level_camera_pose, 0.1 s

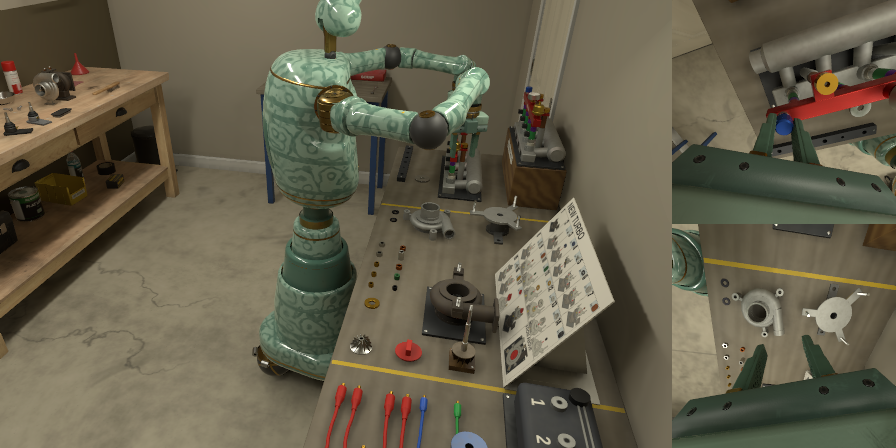R 384 589 1439, -1 100 0, 99 1 13, 50. L 484 670 1974, 0 100 0, -67 0 -74, 22. Base. Camera 851, 0 50 86, 100 0 0
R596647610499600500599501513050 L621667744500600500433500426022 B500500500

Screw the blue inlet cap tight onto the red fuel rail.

L621668744500600500407500464000
